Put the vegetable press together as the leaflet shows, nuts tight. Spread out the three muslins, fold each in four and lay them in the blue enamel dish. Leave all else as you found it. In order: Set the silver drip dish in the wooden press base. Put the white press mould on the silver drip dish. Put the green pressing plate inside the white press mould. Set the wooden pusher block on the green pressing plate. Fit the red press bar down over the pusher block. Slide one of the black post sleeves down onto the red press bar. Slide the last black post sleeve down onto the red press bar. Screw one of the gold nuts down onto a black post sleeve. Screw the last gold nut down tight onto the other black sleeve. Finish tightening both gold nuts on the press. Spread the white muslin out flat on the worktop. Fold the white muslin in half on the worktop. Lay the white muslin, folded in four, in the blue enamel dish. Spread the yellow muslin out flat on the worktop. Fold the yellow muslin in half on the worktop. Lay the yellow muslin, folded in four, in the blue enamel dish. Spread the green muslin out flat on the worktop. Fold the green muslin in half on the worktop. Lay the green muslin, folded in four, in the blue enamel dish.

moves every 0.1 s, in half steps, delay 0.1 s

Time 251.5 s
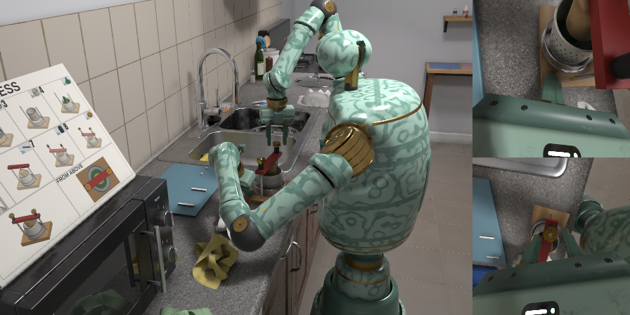C523 R529642611500600500600500506043e570538645 L505675584535582546579501439000e502653492

hold
hold
R500500500500498500500
R500500500500460500500
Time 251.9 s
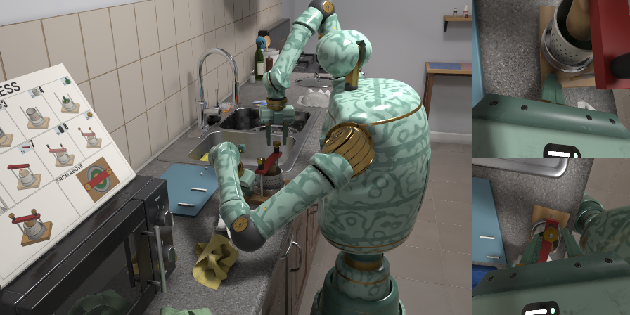C523 R529642611499600500600500507043e569538647 L505675584535582546579501439000e502653492

R499500502500412500500
R499500504500384500500
R499500504501378502500
R499500502501380502500
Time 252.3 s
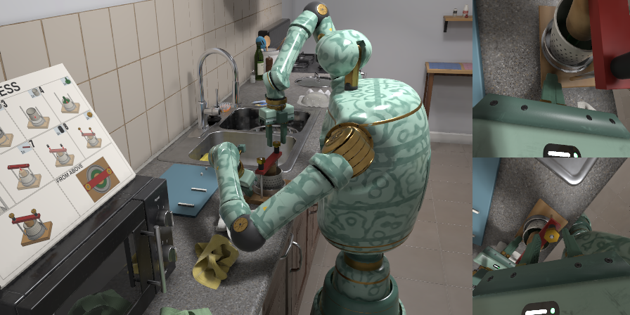C523 R529642612500600500583500556043e565544657 L505675584535582546579501439000e502653492

R498500501500380500500
R498500501500380500500
R501500502500378500500
R502500501500380500500
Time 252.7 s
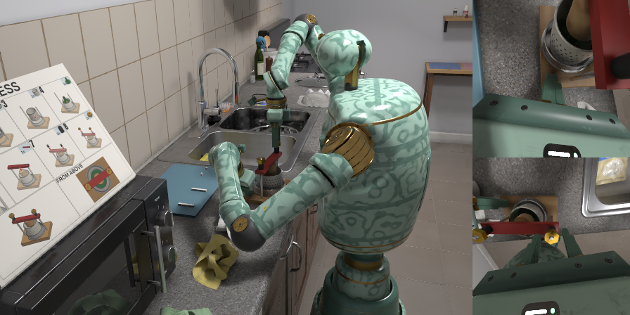C523 R529642612500600500507500600043e558555670 L505675584535582546579501439000e502653492

R502502499500380500500
R500502500501380502500
R500500500500378500500
R502500501500378500500
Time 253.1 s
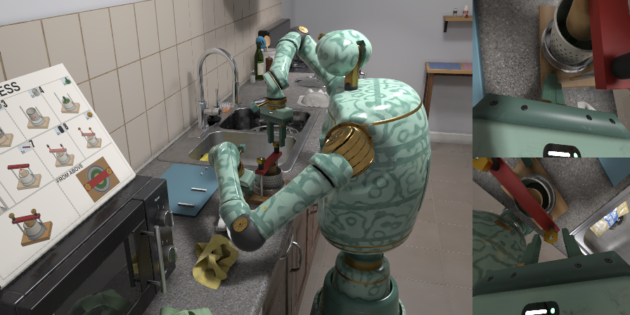C523 R529642612500600500427500568043e553566678 L505675584535582546579501439000e502653492

R502500499500382500500
R500500500500420500500
R500500500500466500500
hold
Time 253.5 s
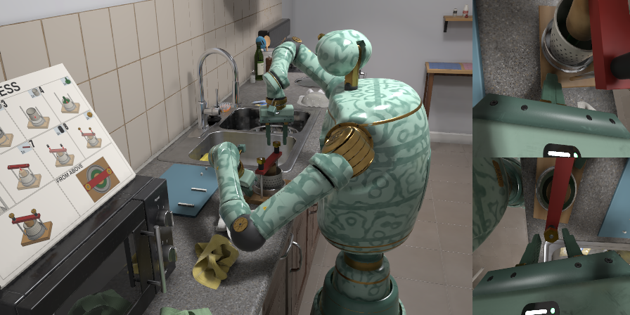C523 R529642612501600500400501496043e549576681 L505675584535582546579501439000e502653492

hold
hold
R499500498500502500496
hold
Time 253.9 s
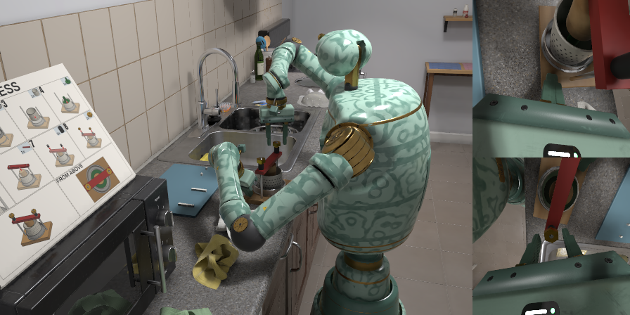C523 R529642612500600500400500493041e549576681 L505675584535582546579501439000e502653492

R500500500500500500496
hold
R500500500500500500496
hold
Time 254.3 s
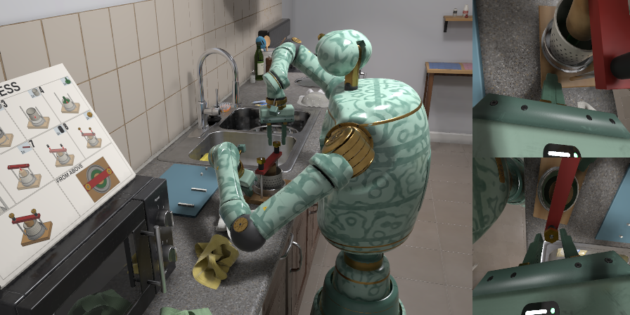C523 R529642612500600500400500494031e549576681 L505675584535582546579501439000e502653492

R500500500500500500496
hold
R500500500500500500496
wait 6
R500500500500512500500
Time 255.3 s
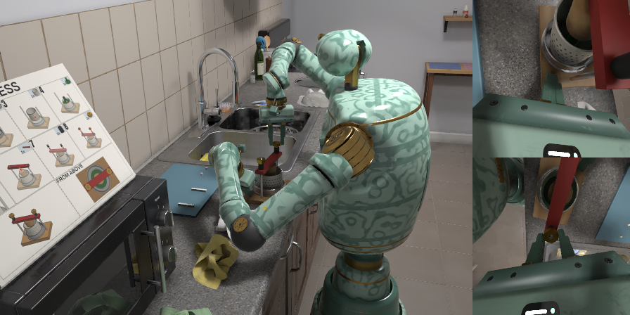C523 R529642612500600500400500494028e549576681 L505675584535582546579501439000e502653492

R500500500500542500500
R500500500499570498500
R500500500499580498500
R500500500499580498500
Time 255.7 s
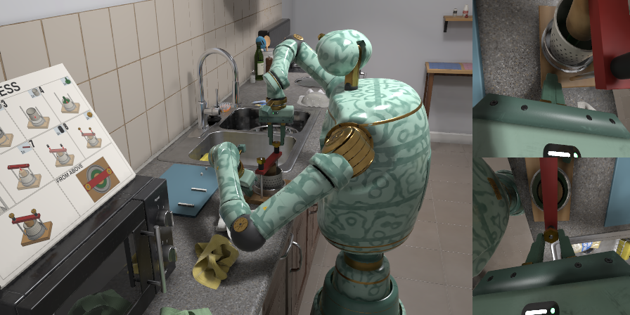C523 R529642612500600499407500536028e551571680 L505675584535582546579501439000e502653492

R500500500500580500500
R500500500500582500500
R498500501499582498500
R498500501499580498500
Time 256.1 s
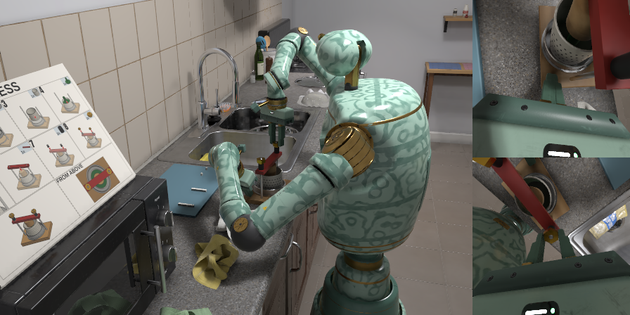C523 R529643612500600499437500578028e553566678 L505675584535582546579501439000e502653492

R498498501502580499500
R499498498502580499500 L502512499498500499500
R499498498500580500500
R499498498500580500500
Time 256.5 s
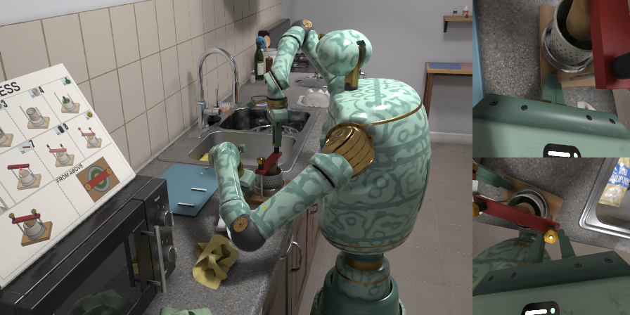C523 R529643612500600500492500600028e556559673 L505675584535582546579501439000e502653492

R499498498499580498500
R499498498499580498500
R499498498500580500500
R499498498500580500500
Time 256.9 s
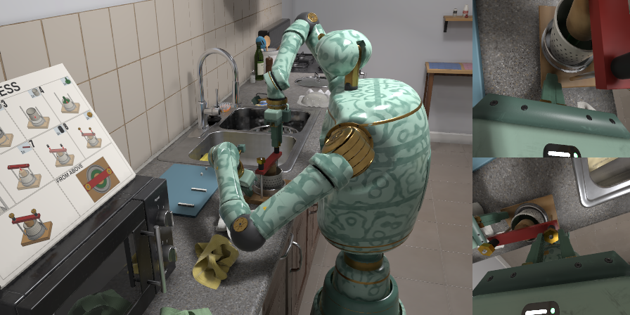C523 R529643612500600500550500587028e560552667 L505675584535582546579501439000e502653492

R500498500500580500500
R500498500500580500500
R500498500499580498500
R500498500499580498500
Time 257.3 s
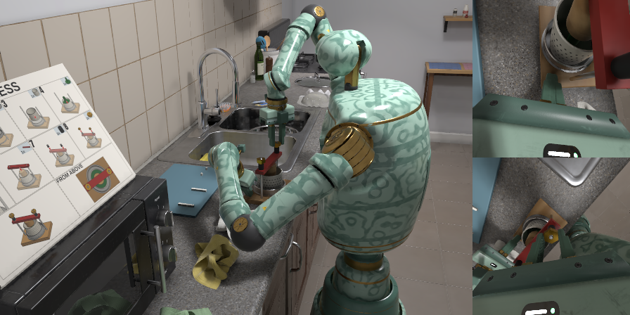C523 R529643612499600500590501544028e564545659 L505675584535581546579501439000e502653492

R500498500502568499500
R500498500502536499500
hold
hold
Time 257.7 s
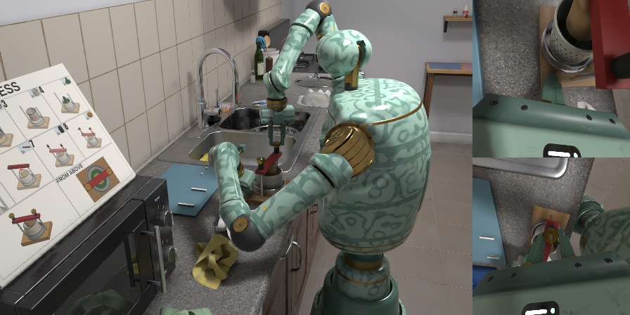C523 R529643612499600500600501506028e567540652 L505675584535581546579501439000e502653492

R500500500500500500515
hold
hold
hold
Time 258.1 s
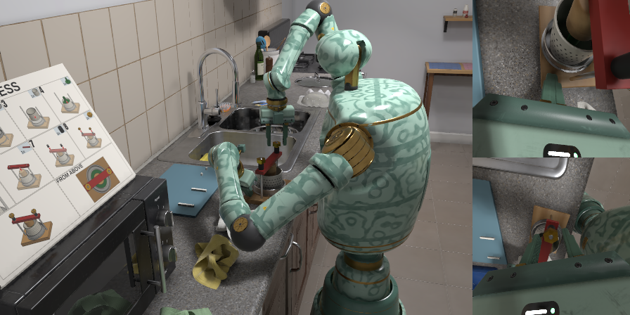C523 R529643612499600500600501506043e567540651 L505675584535581546579501439000e502653492

hold
R500500500500480500500
R500500500500436500500
R501500502500396500500
R499500502501380502500
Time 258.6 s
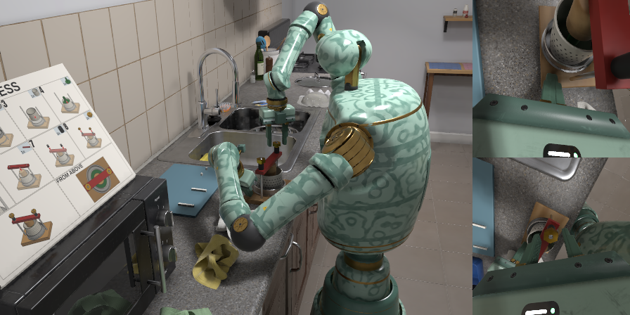C523 R529643612500600500593500536043e566542655 L505675584535581546579501439000e502653492

R498500501501378502500
R498500499500380500500
R499500498500380500500
R500500500500380500500
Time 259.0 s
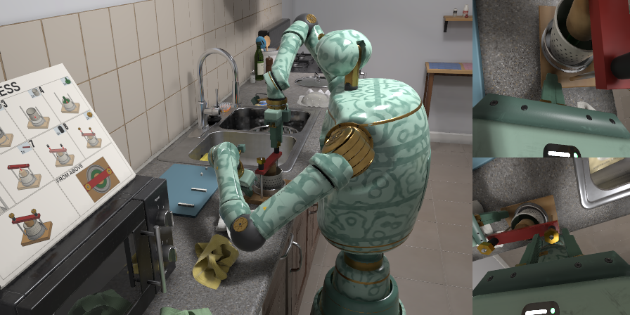C523 R529643612500600500530500595043e559553668 L505675584535582546579501439000e502653492

R502500501500378500500
R500500500500378500500
R500502500501380502500
R500502500501380502500
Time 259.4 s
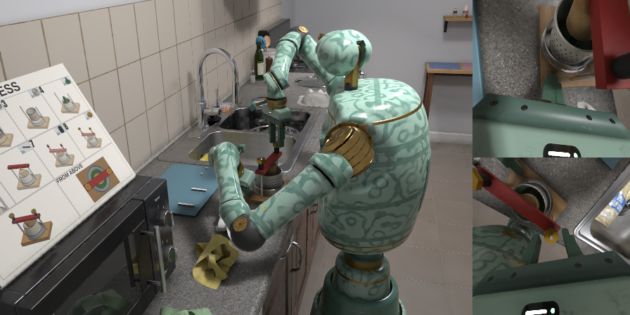C523 R529643612500600500444500583043e553565677 L505675584535582546579501439000e502653492

R500500500500378500500
R500500500500380500500
R500500500500398500500
R500500500500444500500
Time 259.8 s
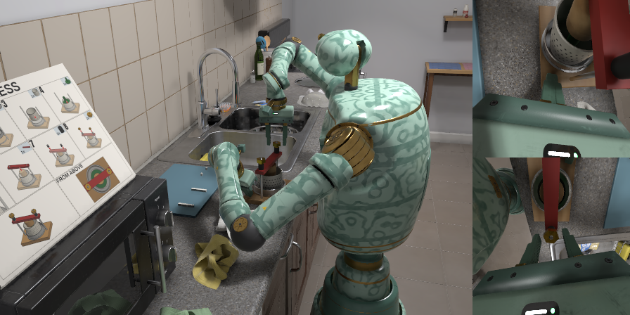C523 R529643612500600500400500509043e549576681 L505675584535581546579500439000e502653492

hold
R500500500500498500500
hold
hold
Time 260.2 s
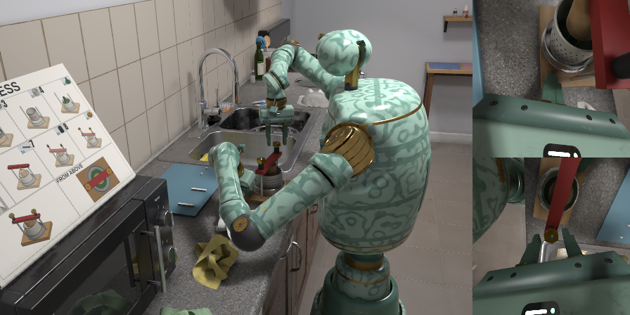C523 R529643612501600500400501493043e547578682 L505675584535581546579501439000e502653492

R500500500500502500496
hold
R500500500500500500496
hold
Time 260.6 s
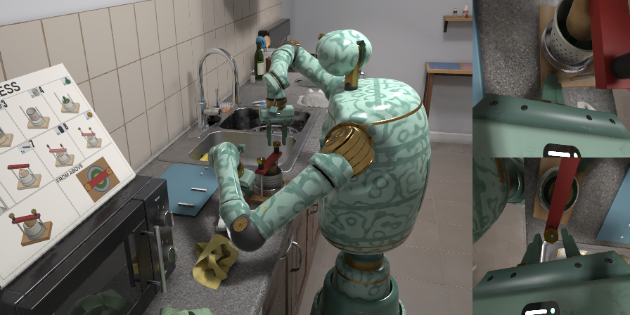C523 R529643612500600500400500494036e548578682 L505675584535581546579501439000e502653492

R500500500500500500496
hold
R500500500500500500496
hold
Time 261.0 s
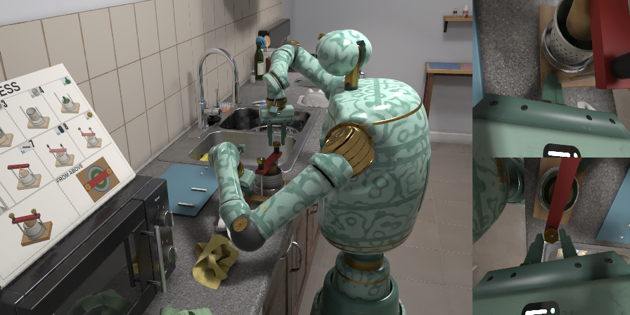C523 R529643612500600500400500494028e547578682 L505675584535581546579501439000e502653492

R500500500500500500496
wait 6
R502500499500512500500
R502500499500544500500
R500500500499570498500
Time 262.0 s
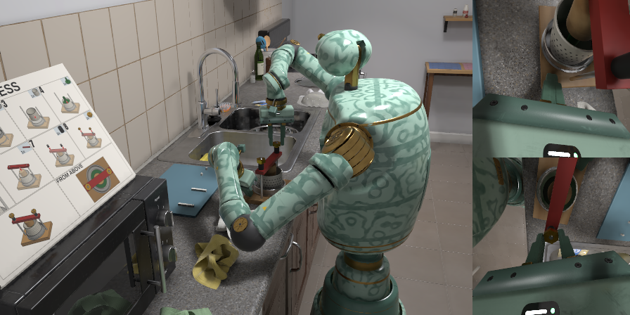C523 R529643612500600500400500501028e548578682 L505675584535581546579500439000e502653492

R499498498499580498500
R499498498500582500500
R499498498500580500500
R499498498499580498500
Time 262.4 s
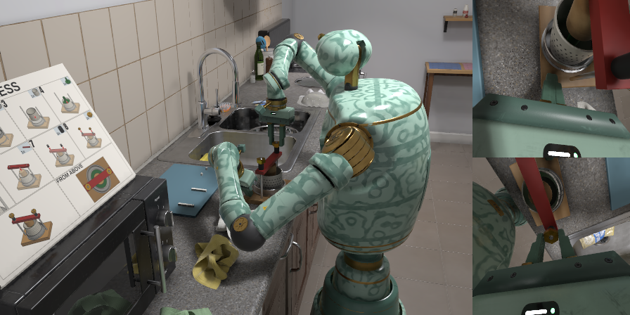C523 R529643612500600499417500556028e550572680 L505675584535582546579500439000e502653492

R500498500499580498500
R500498500499582498500
R500498500500580500500
R499498498500580500500
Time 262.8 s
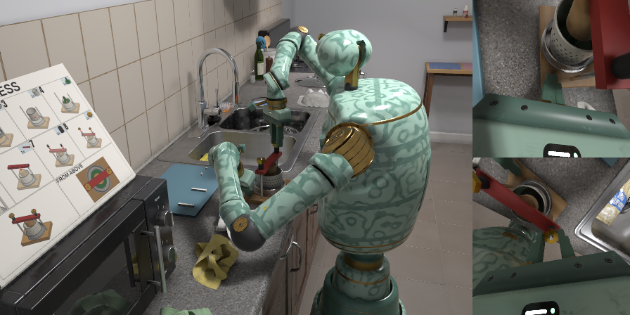C523 R529643612500600499463501593028e553565677 L505675584535582546579501439000e502653492

R499498498499580498500
R499498498499580498500
R500498500500580500500
R500498500500580500500
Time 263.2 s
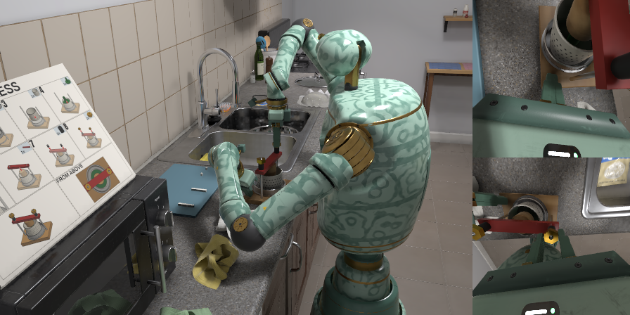C523 R529643612500600499522501598028e557558672 L505675584535582546579501439000e502653492

R500498500500580500500
R499498498499580498500
R499498498499580498500
R499498498500580500500
